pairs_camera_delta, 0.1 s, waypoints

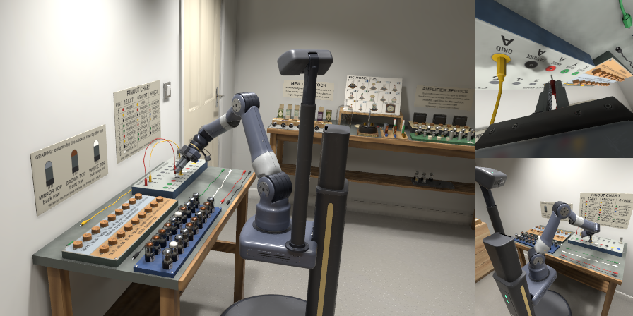R -282 54 2073, -61 76 -21, 59 26 -77, 10. Base. Camera 767, 3 -96 -29

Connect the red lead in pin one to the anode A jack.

position x=-4 y=+9 z=-1 rotation rx=-2.0 ry=+0.2 rz=+1.8 grip=-10 | base forward=+0 left=+0 turn_left=+0.0
